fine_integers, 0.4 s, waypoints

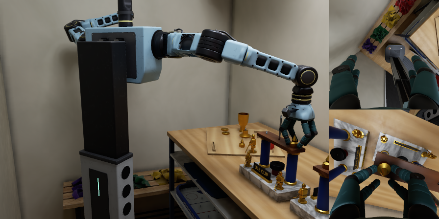R 39 -729 183, 0 0 -100, 37 93 0, 23, tips 18 -20 131, 19 20 131, -19 17 131, -19 -17 131. L 368 240 420, 0 0 -100, 0 -100 0, 112, tips 19 66 131, 19 -66 131, -19 -66 131, -19 66 131. Base. Camera -1031 -885 534, 82 52 -23, 54 -84 -1
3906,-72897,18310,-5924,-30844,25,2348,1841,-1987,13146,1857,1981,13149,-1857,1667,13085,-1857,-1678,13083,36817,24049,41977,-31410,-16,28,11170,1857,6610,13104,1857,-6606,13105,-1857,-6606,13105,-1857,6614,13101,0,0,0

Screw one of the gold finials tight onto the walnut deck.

3906,-72897,18310,-6390,-30744,8,400,1841,868,11617,1857,-2235,10463,-1857,-2077,10806,-1857,2066,10803,36818,23966,41993,-31420,-19,29,11170,1857,6610,13104,1857,-6606,13105,-1857,-6606,13105,-1857,6614,13101,12,0,4
